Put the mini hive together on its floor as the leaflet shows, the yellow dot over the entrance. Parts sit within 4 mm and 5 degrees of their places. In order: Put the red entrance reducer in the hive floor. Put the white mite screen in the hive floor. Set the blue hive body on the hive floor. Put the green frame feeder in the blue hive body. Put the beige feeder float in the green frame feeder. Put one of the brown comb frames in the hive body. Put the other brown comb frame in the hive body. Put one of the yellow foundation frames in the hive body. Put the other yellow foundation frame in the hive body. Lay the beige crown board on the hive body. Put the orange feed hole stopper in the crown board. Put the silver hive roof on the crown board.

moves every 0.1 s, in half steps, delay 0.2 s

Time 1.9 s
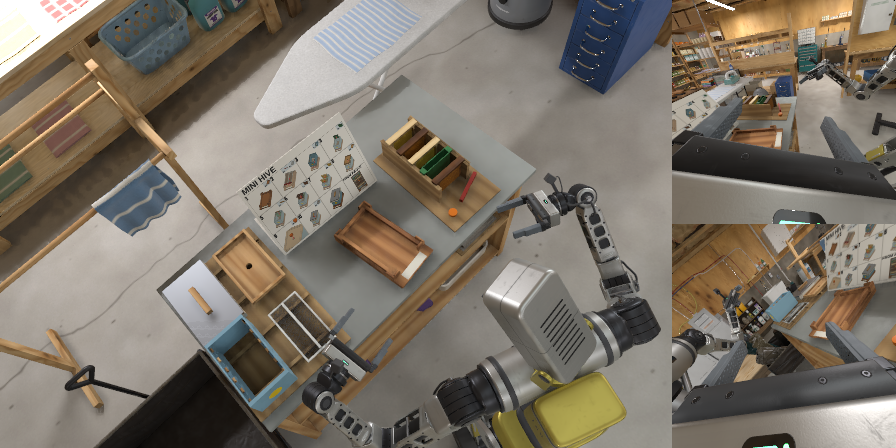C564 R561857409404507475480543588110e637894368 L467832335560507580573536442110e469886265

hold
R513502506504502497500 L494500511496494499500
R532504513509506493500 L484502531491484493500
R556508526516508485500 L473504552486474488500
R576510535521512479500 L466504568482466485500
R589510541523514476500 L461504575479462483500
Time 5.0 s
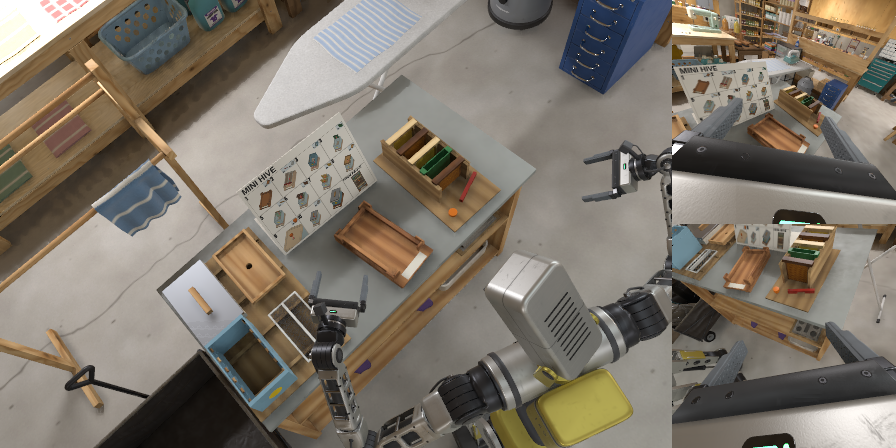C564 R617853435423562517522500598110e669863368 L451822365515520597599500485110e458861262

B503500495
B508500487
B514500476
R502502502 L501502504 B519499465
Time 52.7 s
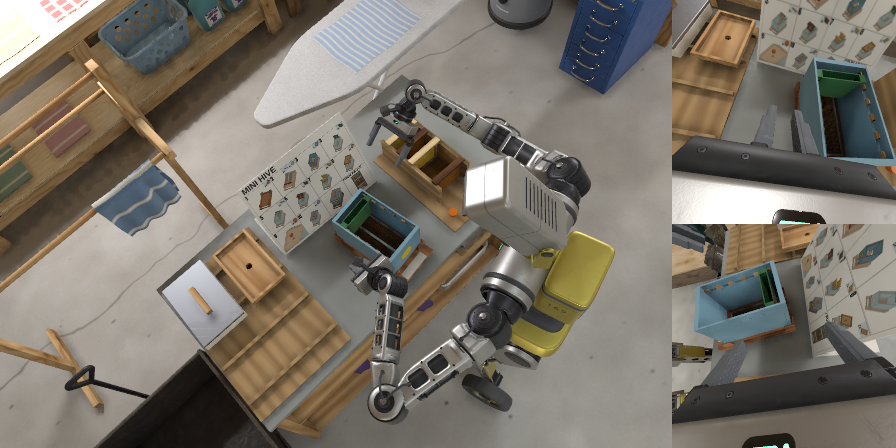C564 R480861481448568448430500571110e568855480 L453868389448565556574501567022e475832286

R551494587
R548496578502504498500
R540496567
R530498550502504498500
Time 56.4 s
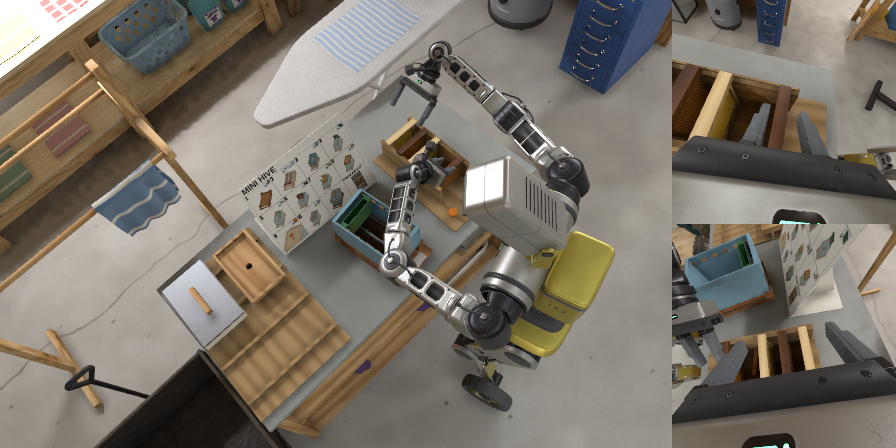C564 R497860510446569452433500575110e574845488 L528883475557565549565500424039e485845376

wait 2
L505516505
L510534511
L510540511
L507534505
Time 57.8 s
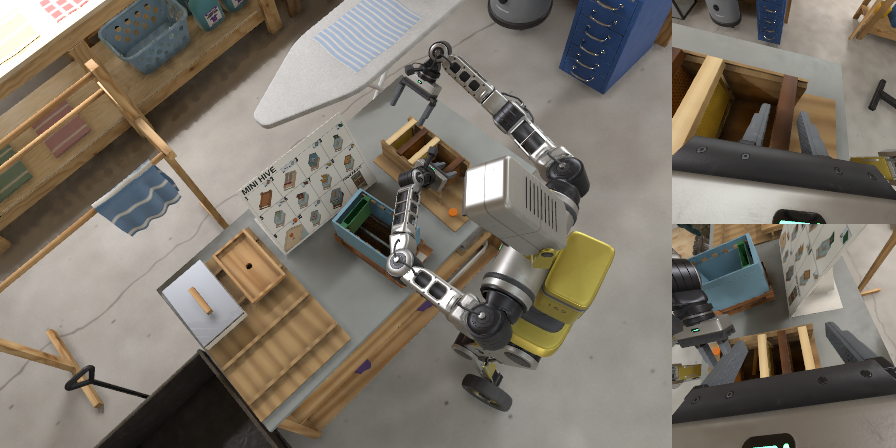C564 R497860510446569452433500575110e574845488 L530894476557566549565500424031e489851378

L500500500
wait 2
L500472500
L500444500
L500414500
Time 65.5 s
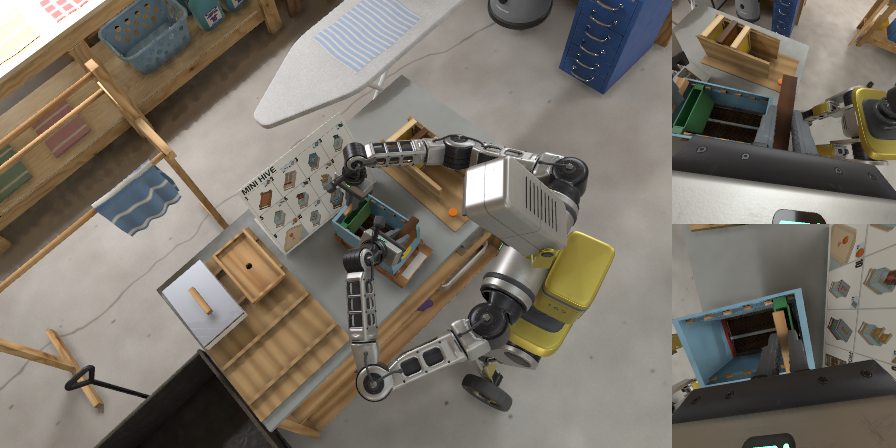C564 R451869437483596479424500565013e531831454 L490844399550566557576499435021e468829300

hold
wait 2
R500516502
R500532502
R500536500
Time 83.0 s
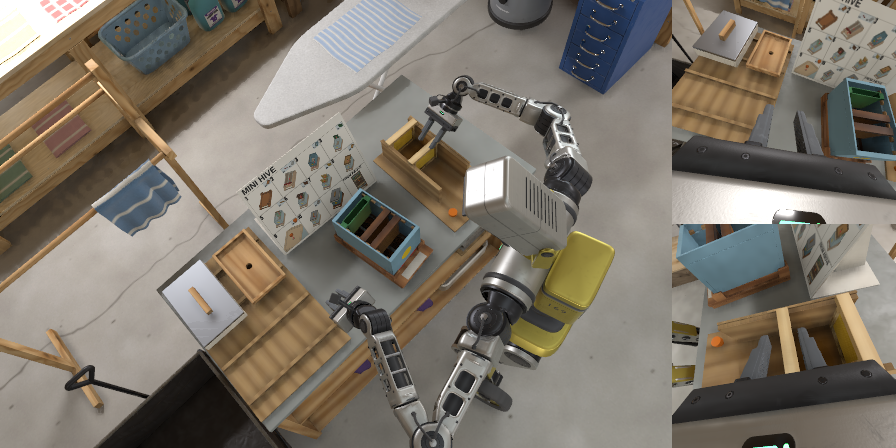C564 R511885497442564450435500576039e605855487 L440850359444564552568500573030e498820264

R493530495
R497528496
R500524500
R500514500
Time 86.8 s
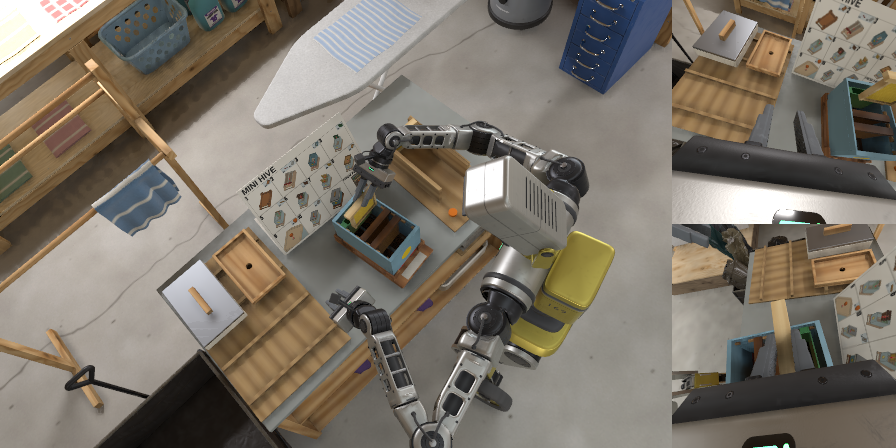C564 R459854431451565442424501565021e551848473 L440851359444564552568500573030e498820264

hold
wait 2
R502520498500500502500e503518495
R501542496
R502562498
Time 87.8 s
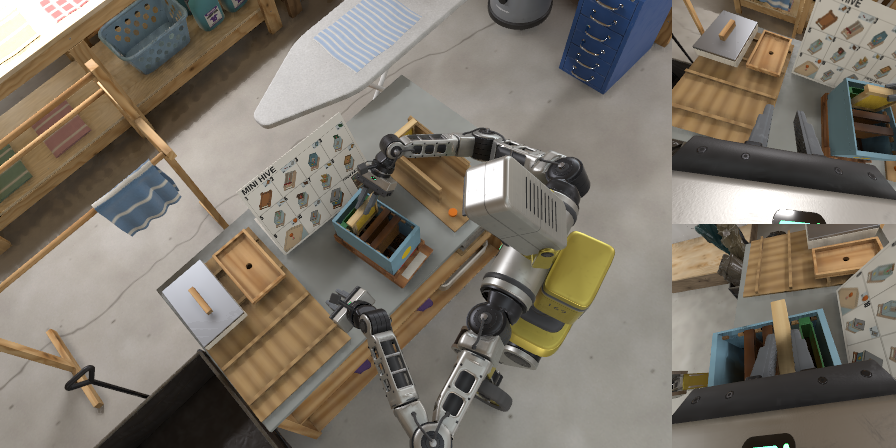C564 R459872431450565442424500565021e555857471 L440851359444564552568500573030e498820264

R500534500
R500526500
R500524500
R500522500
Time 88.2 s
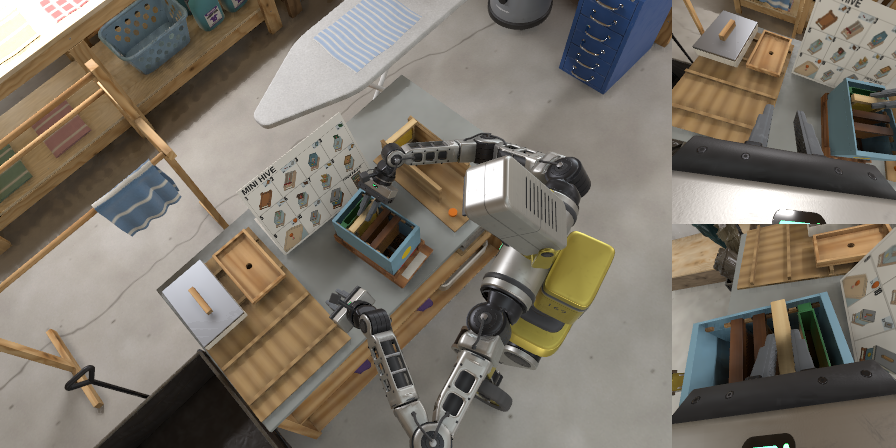C564 R459879431450565442424500565021e556860470 L440851359444564552568500573030e498820264

R500520500
R500512500
hold
hold
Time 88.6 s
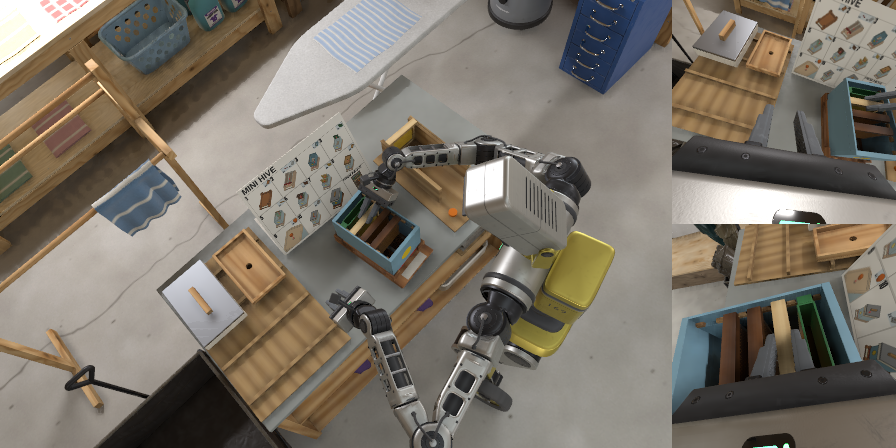C564 R459883431450565442424500565021e557862469 L440851359444564552568500573030e498820264

R500500500500500500510
R500500500500500500506
hold
hold
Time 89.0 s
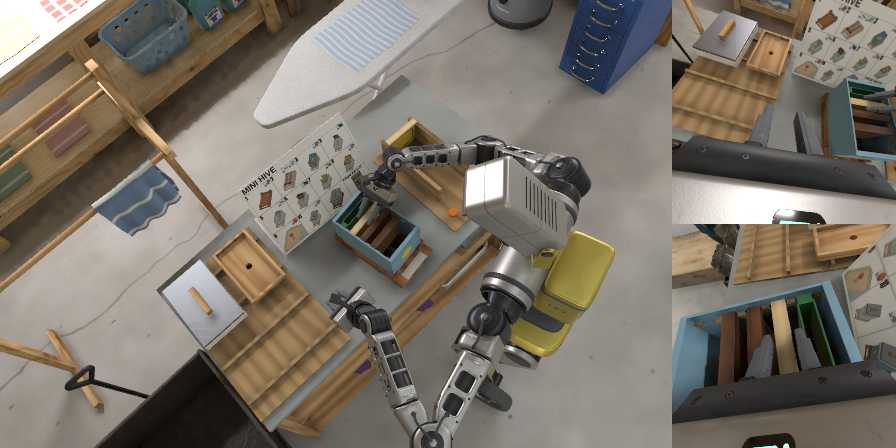C564 R459883431450565442424500565027e557862469 L440851359444564552568500573030e498820264

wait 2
R500476500
R505452505
R524446527500504500500
R544458552500506498512
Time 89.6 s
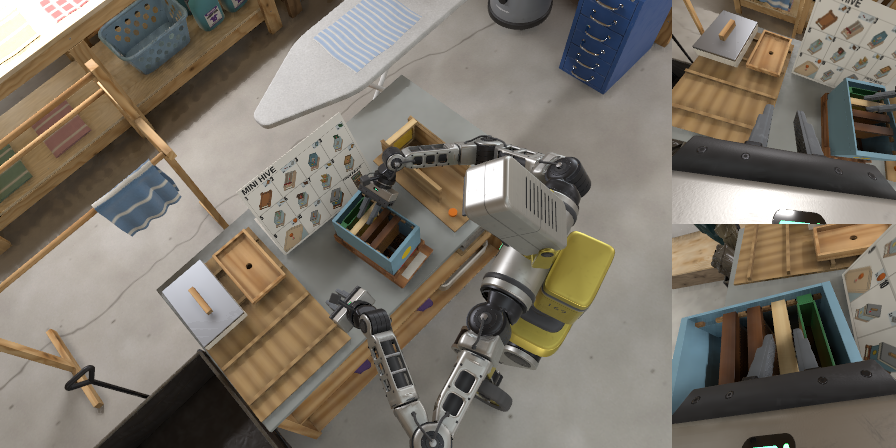C564 R459878431450565442424500565027e557860471 L440851359444564552568500573030e498820264

R561472572502508498500
R570484579502510498500
R573492582502512498500e580502537
R573496582502512498500e581500530
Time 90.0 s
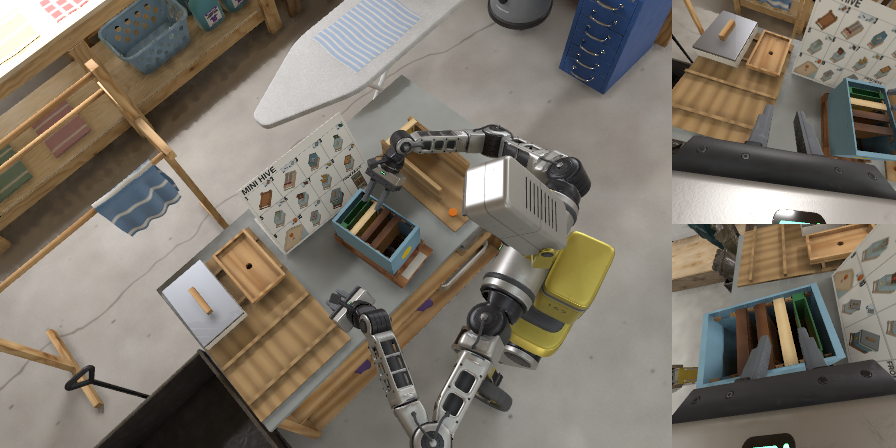C564 R471872445447566446429500570039e569858480 L440851359444564552568500573030e498820264

R573502584502512498500e581496526
R573504584502510498500
R573504584502510498500
R573504584502512498500
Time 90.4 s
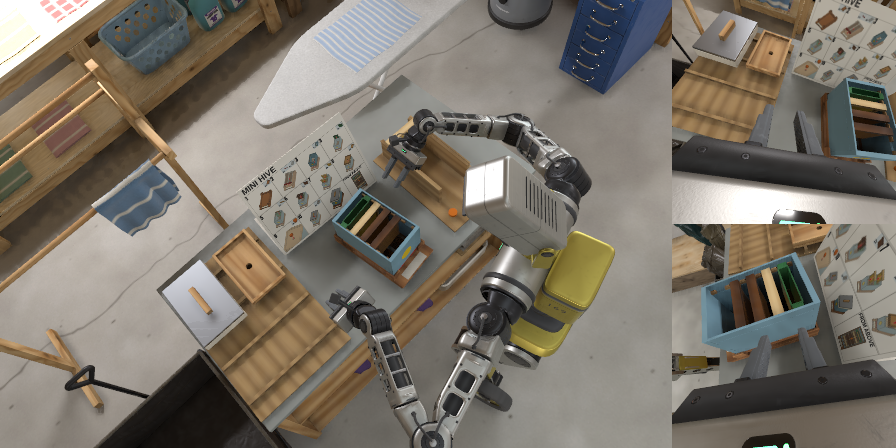C564 R487871463444567452435500576039e587857486 L440851359444564552568500573030e498820264

R573506582501512496500
R573508582501510496500
R573510584502510498500
R573510584502512498500
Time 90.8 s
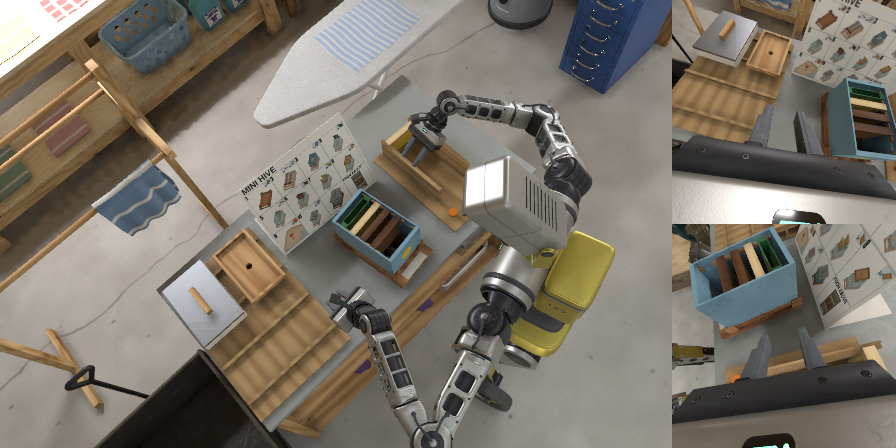C564 R501872479441569457441500581039e603852489 L440851359444564552568500573030e498820264

R573510584502512498500
R573512584501512496500
R573512584501512496500
R573512584501512496500
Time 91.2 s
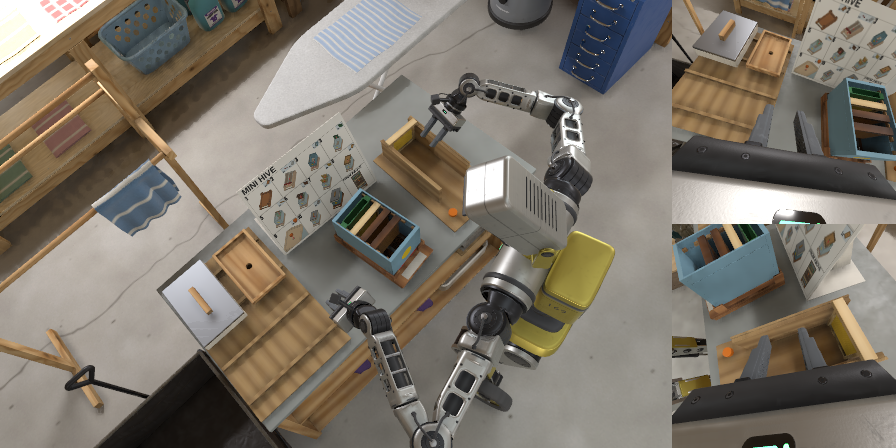C564 R517874498439570463448500586039e617846488 L440851359444564552568500573030e498820264

R573512582502512498500
R573514582502512498500
R573514584501510496500
R573514582501510496500
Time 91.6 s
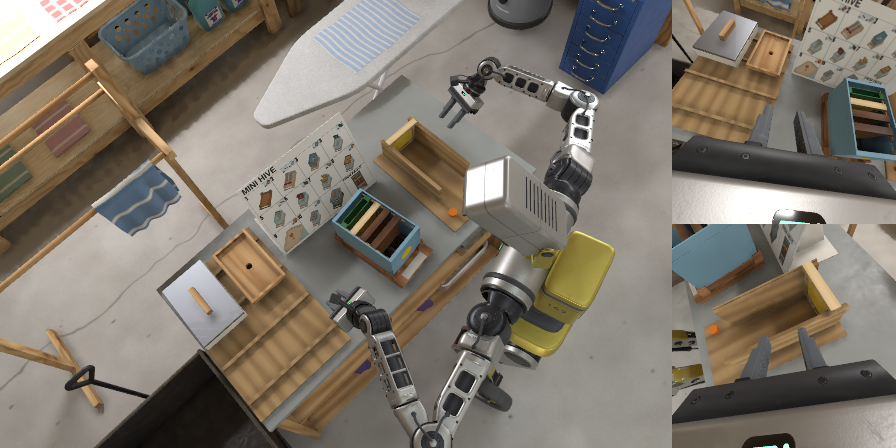C564 R533877516437572470456500590039e624841488 L440851359444564552568500573030e498820264

R566512575502510498500 L500500500
R558512564502510498500
R542508548502508498500
R527506532
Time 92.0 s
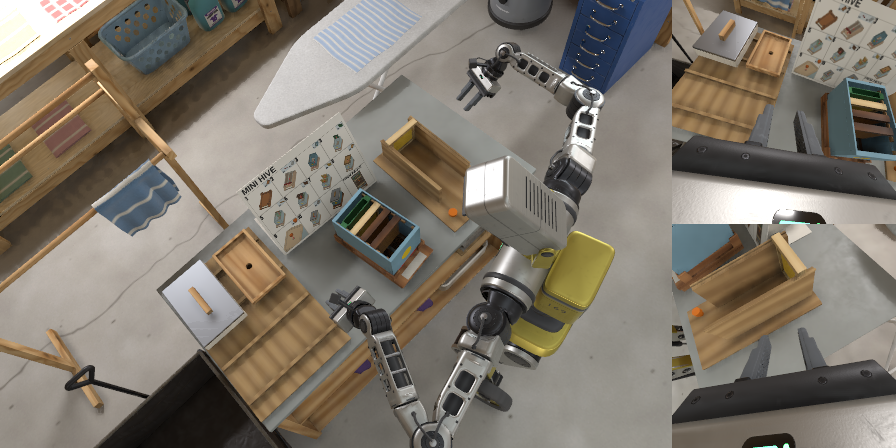C564 R548880533437573475463500593039e625840488 L440851359444564552568500573030e498820264

R513504516500502498500
hold
hold
hold
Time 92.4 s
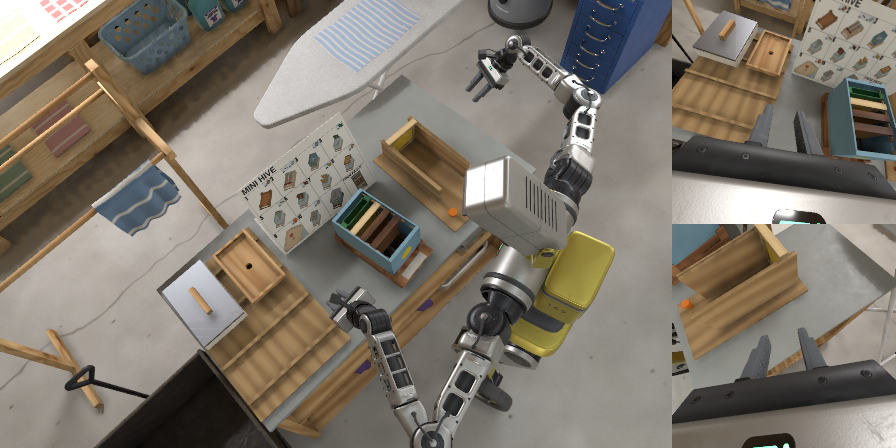C564 R553881538437574477466500594039e623840488 L440851359444564552568500573030e498820264

B500500504
B500500516
B500500532
R496500499 L499500496 B500500548
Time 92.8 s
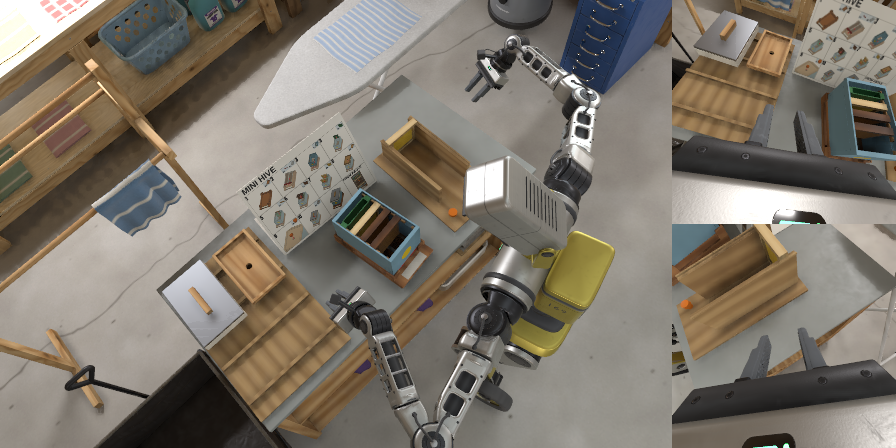C564 R550881538437574476464500593039e621840489 L440850357443564551567500574030e500820262

B500500559
R498500498 B500500566
B500500568
B500500565
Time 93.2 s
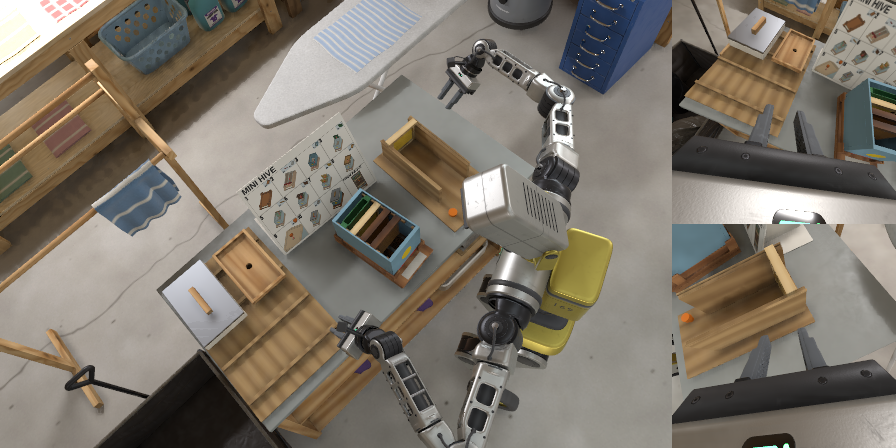C564 R517881529443574464447501585039e600840495 L444850330434564539551500586030e519820251

B500500556
B500500544
B500500529
R502500502 L500500502
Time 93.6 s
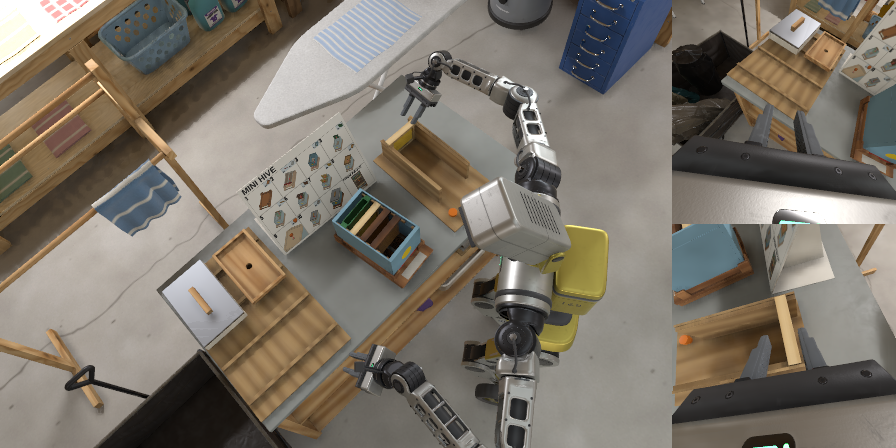C564 R493881518450574456434501576039e578840497 L452850310429564528537500593030e539820242

L499500504
R503500504
L500500500
hold
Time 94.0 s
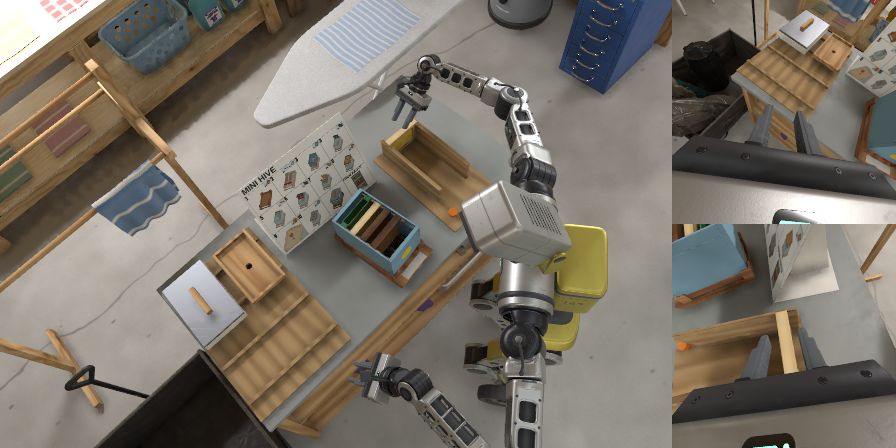C564 R492881517450574455434500575039e575840497 L452850309428564528536500593030e541820242

hold
hold
R499520496
R499540492500502500500
R499546492
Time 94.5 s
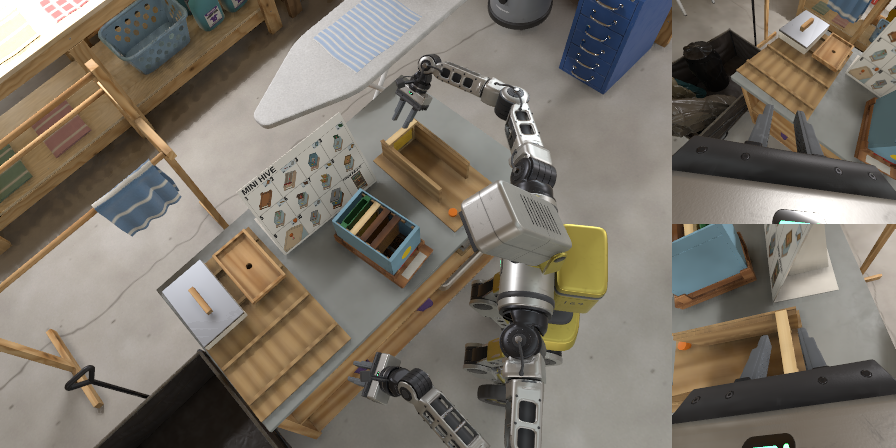C564 R492881517450574455434500575039e575841496 L452850309428564528536500593030e541820242

R499538496502502500500
R500532498
R500526498
R500518500
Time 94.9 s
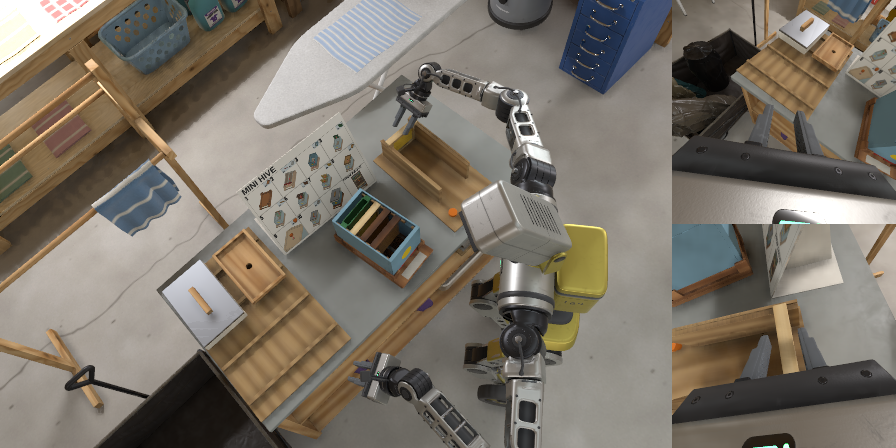C564 R491890516449574457435500576039e576843496 L452850309428564528536500593030e542820242

R500506500
hold
R500498500500500500461
hold
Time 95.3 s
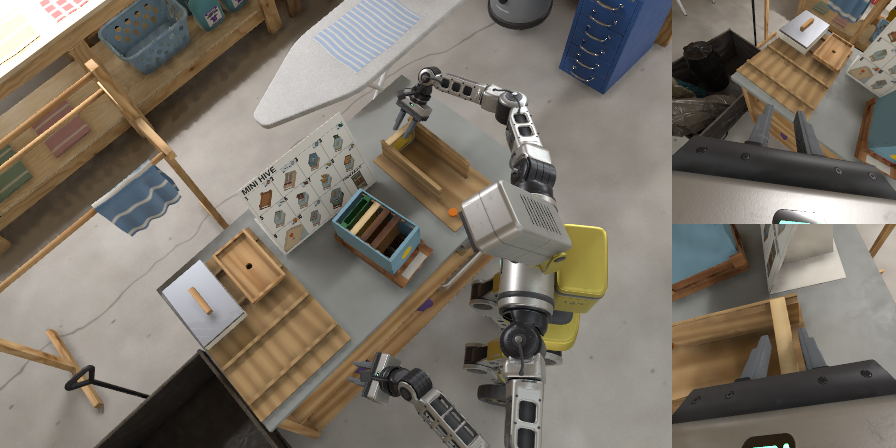C564 R491893516449574457435500576039e576844495 L452850309428564528536500593030e542820242

hold
hold
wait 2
R500476500
R500450500
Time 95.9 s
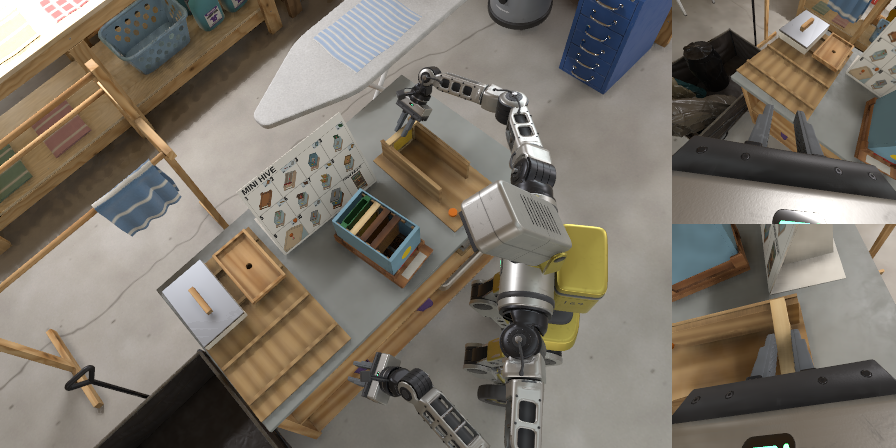C564 R491893516449574456435500576021e576844495 L452850309428564528536500593030e542820242

R500422502
R500406498
R499398492
R499402478
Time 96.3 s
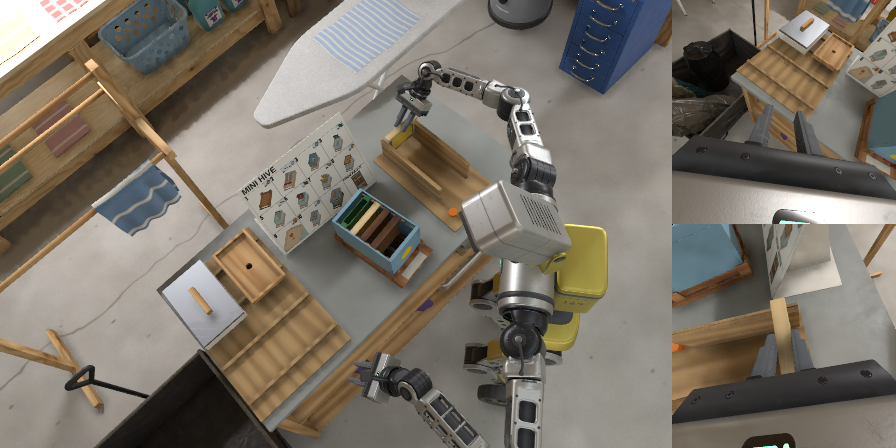C564 R491878516449575457435500576021e577838497 L452850309428564528536500593030e541820242

R495420452500498500500
R493438422498496500500
R490456404498494500500
R491466398
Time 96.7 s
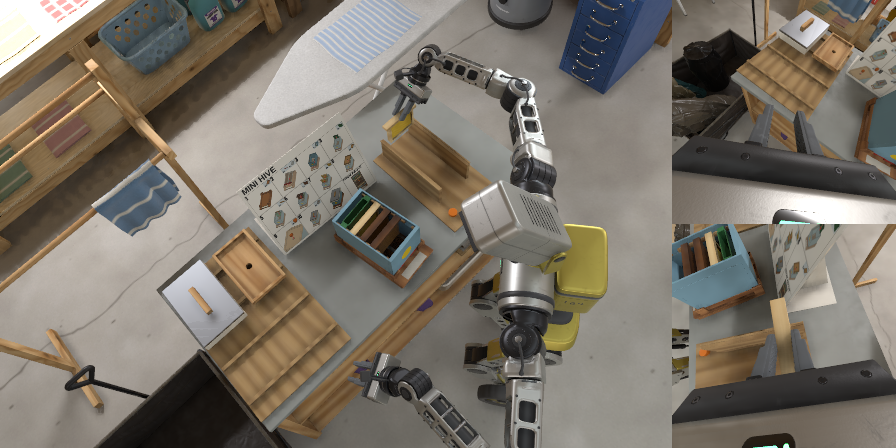C564 R491862508450575456434500575021e582830498 L452850309428564528536500593030e541820242

R491476396498496500500
R490482394498494500500
R490486394
R488488395500496502500
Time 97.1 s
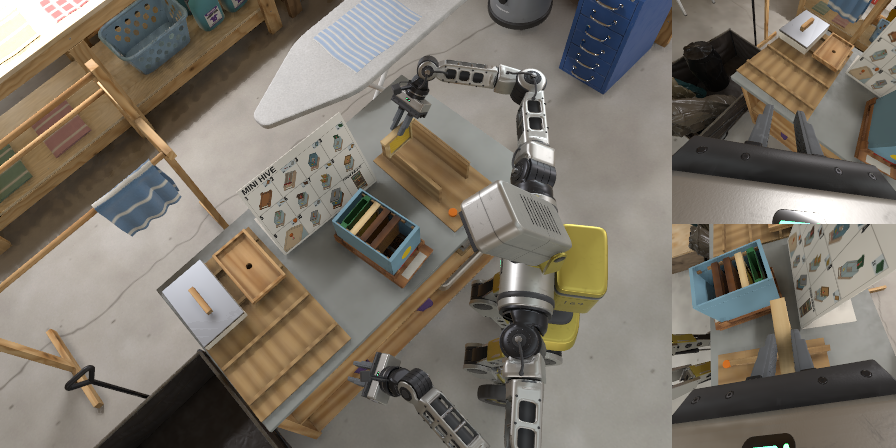C564 R489855486452575454432500573021e585825498 L452850309428564528536500593030e541820242

R490492392500494502500
R488494393498494500500
R488496395498496500500
R490498394500496500500
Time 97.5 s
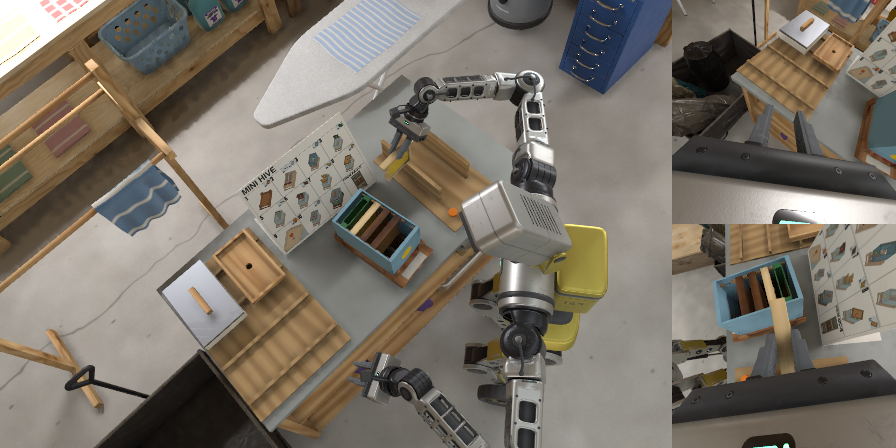C564 R487853463453574453429500571021e581831498 L452850309428564528536500593030e541820242

R490500392500494500500
R490500392
R488502393498496500500
R491502396500496500500
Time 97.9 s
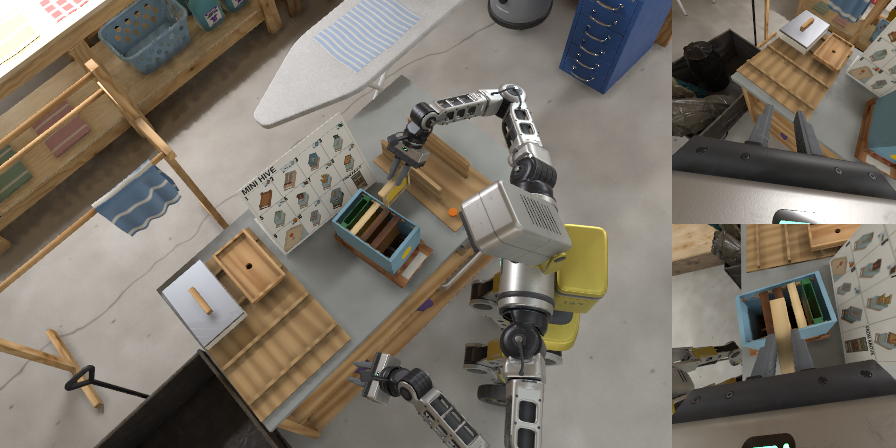C564 R484853437455575451427500568021e567842495 L452850309428564528536500593030e541820242

R492502406500496500500
R492502418500496500500
R495504440498496500500
R496502460
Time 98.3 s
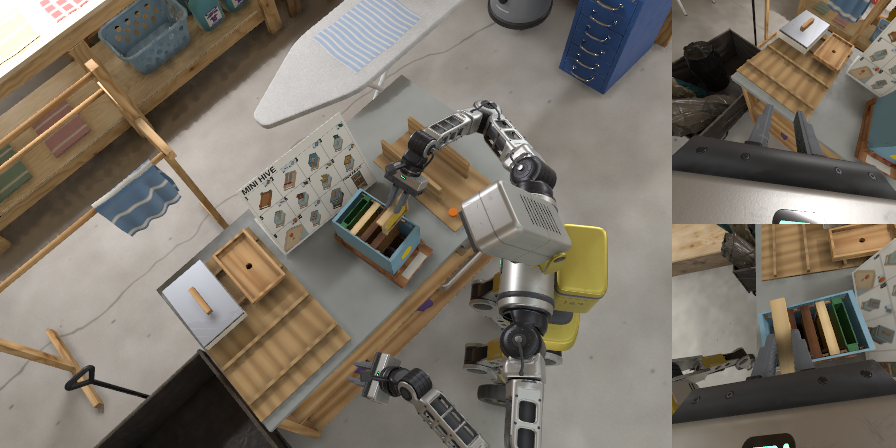C564 R482853419456575450425500566021e550848489 L452850309428564528536500593030e541820242

R499500480
hold
hold
hold
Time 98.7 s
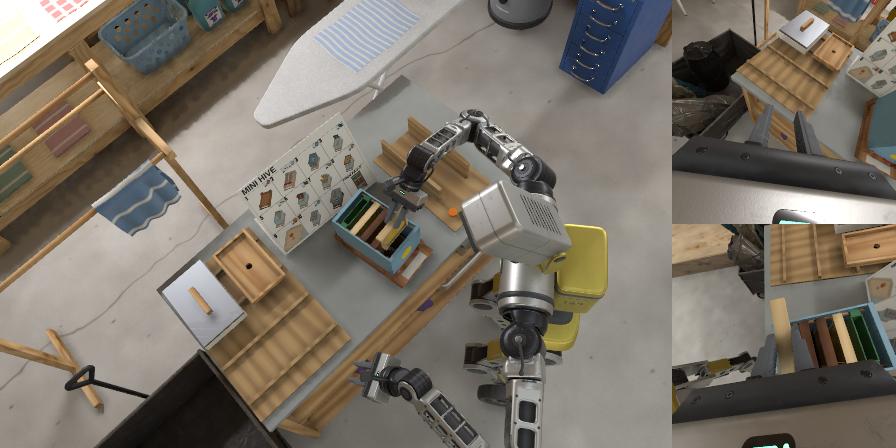C564 R482854412457574449424500565021e546850487 L452850309428564528536500593030e541820242

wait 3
R500520500502500500500
R500544500
R500564500
R500574500
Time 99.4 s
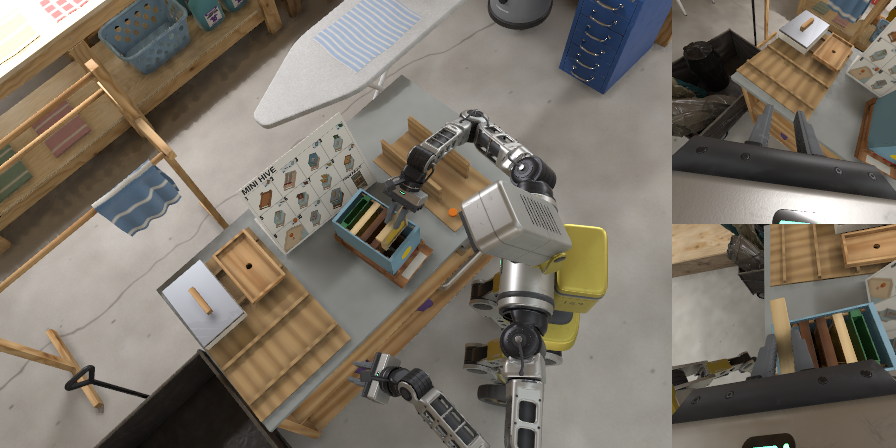C564 R482856412457575449424500565021e548851487 L452850309428564528536500593030e542820242

R500576502
R502568502
R502550500
R500536500
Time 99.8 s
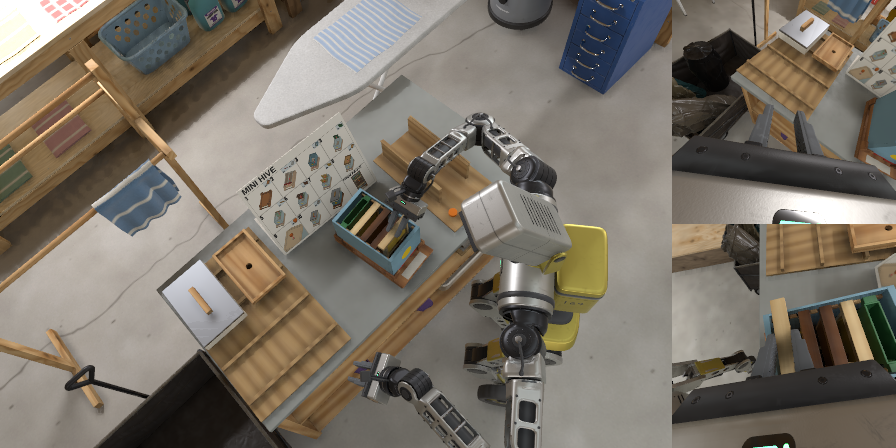C564 R482872412457575449424500565021e555856487 L452850309428564528536500593030e542820242

R500528500
R500524500
R500522502
R500518500
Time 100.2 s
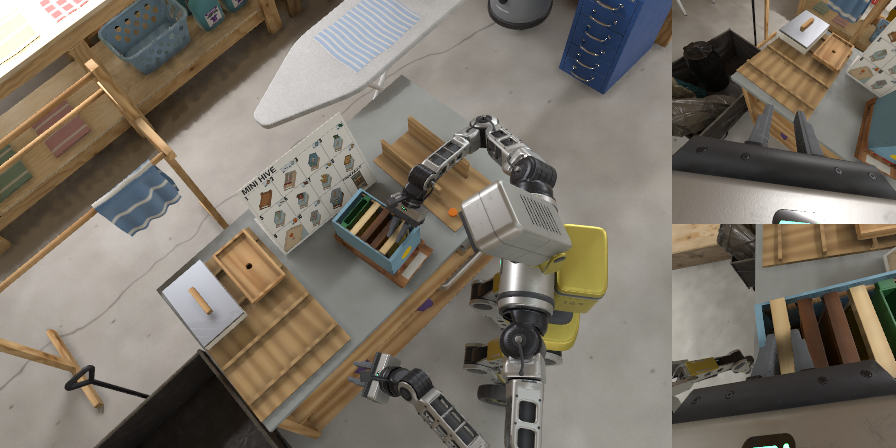C564 R482880412457575449424500565021e557859486 L452850309428564528536500593030e542820242

R500510500
R500504500
hold
hold
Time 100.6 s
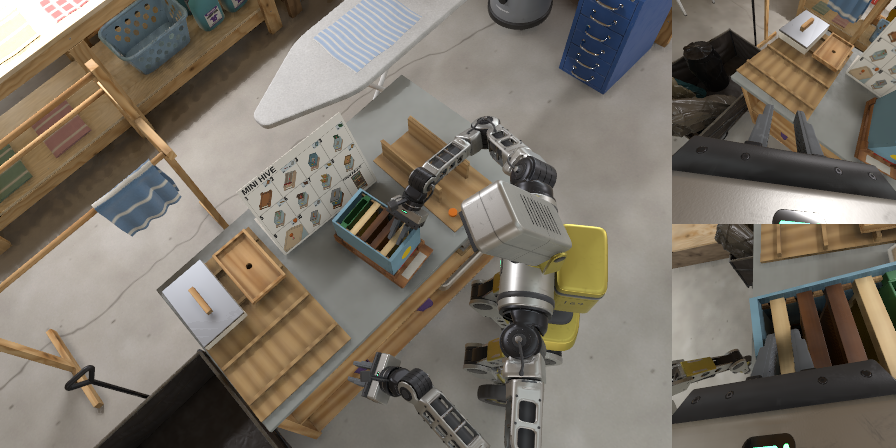C564 R482883412457574449424500565021e558859486 L452850309428564528536500593030e542820242

R500500500500500500510
R500500500500500500506
hold
hold
hold
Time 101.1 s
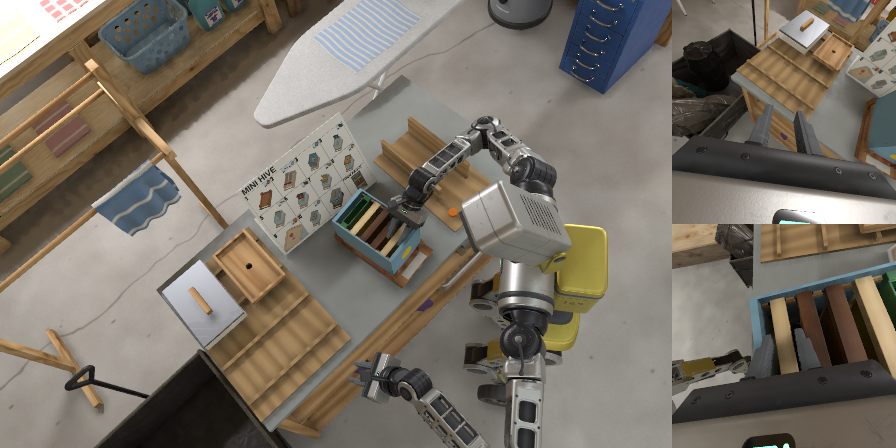C564 R482883412456574449424500565027e558859486 L452850309428564528536500593030e541820242

hold
R500480500
R500458500
R500434500
R500418500498500502500
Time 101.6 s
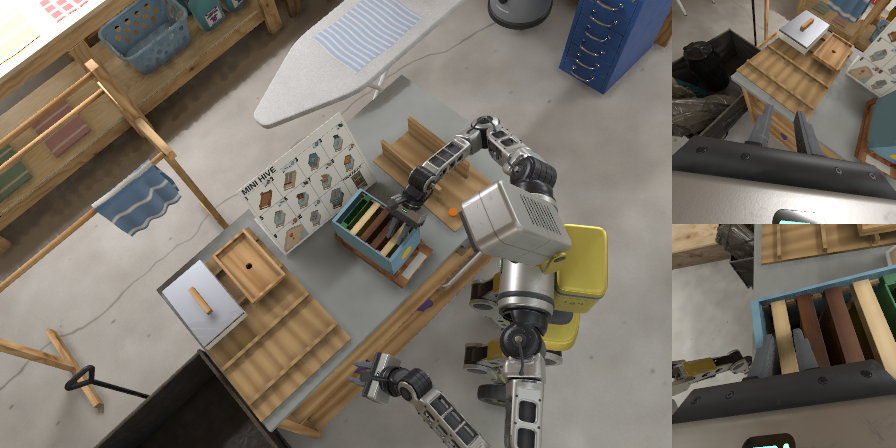C564 R482879412457574449424500565027e557858487 L452850309428564528536500593030e541820242

R500408498497500505500
R500408500495500505500
R500418500493498507500
R502432500489498508500
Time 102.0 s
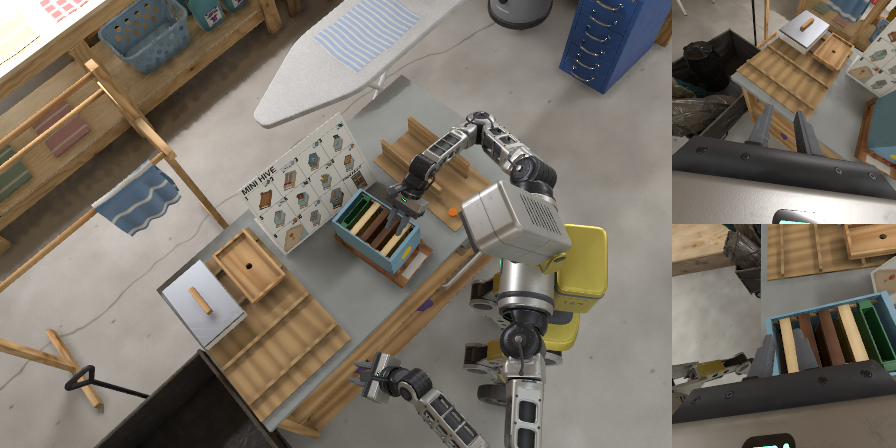C564 R482860412454572448424499565027e551852487 L452850309428564528536500593030e541820242

R502450500489500508500
R500466500491500507500
R500482500495500505500
hold
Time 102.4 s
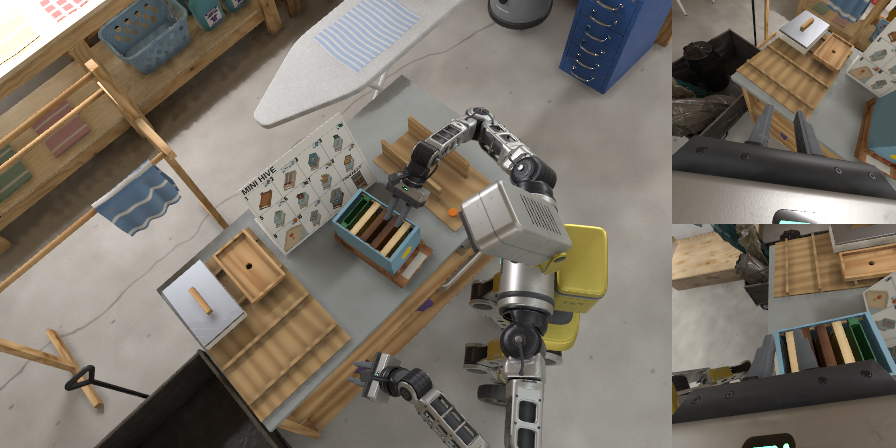C564 R482848412451566443424500565027e551850489 L452850309428564528536500593030e542820242

hold
hold
B500500498
B500500494
B500500488
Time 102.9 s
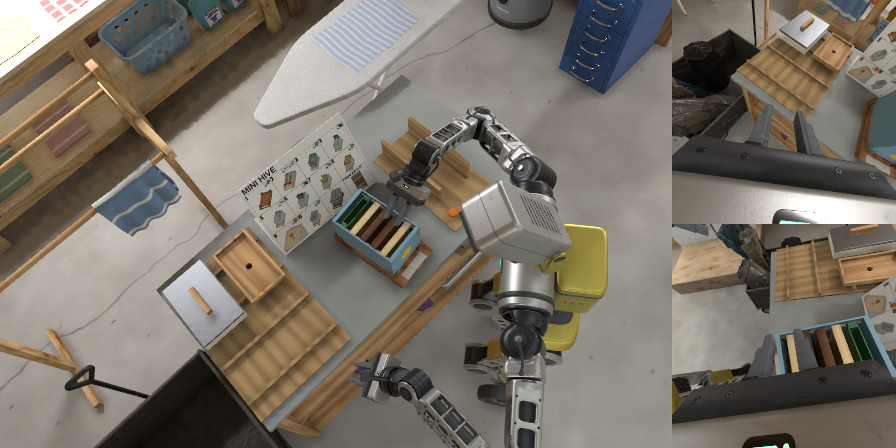C564 R482848412450565442424500565027e551850489 L452850309428564528537500593030e541820242

B500500482
B500500476
R500500502 L500500502 B500500469
B500500463
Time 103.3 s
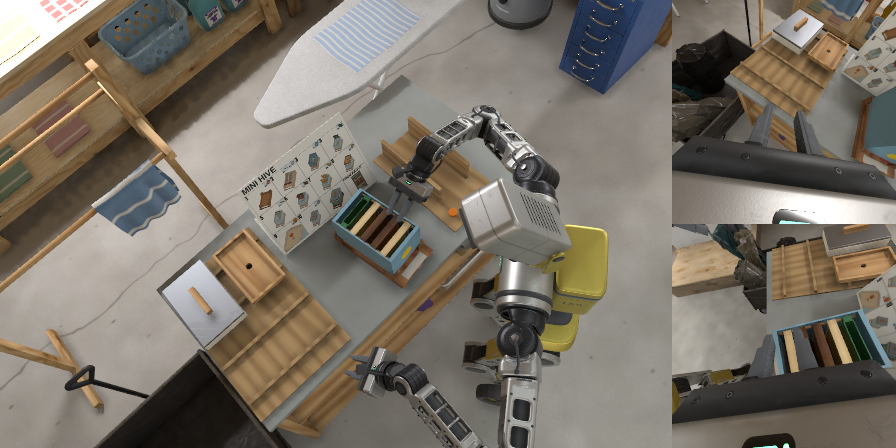C564 R485848417447565445427500569027e558850490 L449850316430564531541500591030e535820244

B500500458
B500500452
L498500500 B500500447
B500500442
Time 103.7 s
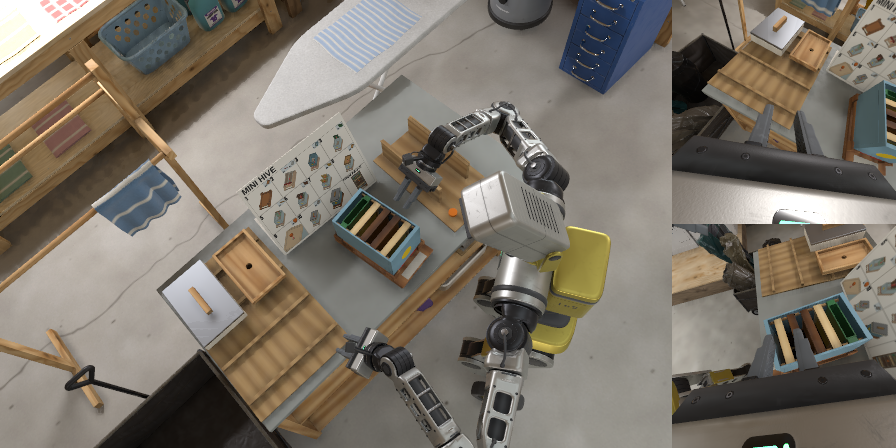C564 R491848428441565452437500577027e573850492 L444851332434564540552500585030e520820250

L500500502 B500500438
B500500433
B500500429
R500500502 B500500426
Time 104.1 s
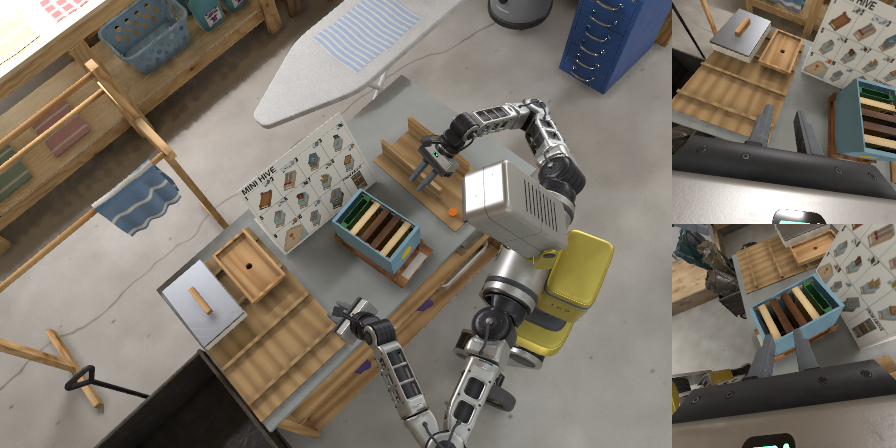C564 R504848443433565463452500588027e596850490 L440851358443564551567500574030e499820263

B500500423
B500500420
B500500418
B500500417
